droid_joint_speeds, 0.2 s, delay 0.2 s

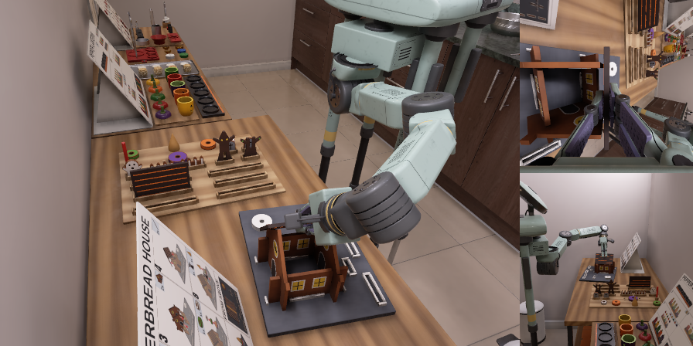R joints -67 107 99 53 31 113 30, 688 260 144, -20 -66 -72, -35 -64 68, 7. Torso joints 574. Base. Camera 1081 579 618, -53 -61 -59, -77 64 3

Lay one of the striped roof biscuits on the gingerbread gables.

[0.00, 0.00, 0.00, 0.00, 0.00, 0.00, 0.00, 0.92, 0.000, 0.000, 0.000, 0.00]
